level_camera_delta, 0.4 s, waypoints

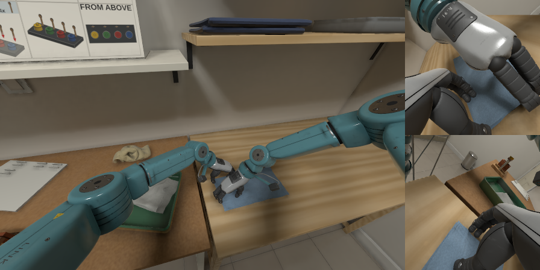R 106 531 273, 1 100 0, -97 1 -24, 55, tips 15 12 124, 21 82 125, 4 82 126. L 86 531 354, 1 100 1, -97 1 -25, 56, tips 15 -11 124, 21 -82 125, 4 -82 125. Base. Head -12 38. Camera 551, 0 62 79, 100 0 0

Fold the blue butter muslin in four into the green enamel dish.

R500502500499500500499t500500500i500499500m500500500 L500502500500500500499t500500500i500500500m500500500 B500499500 E499500
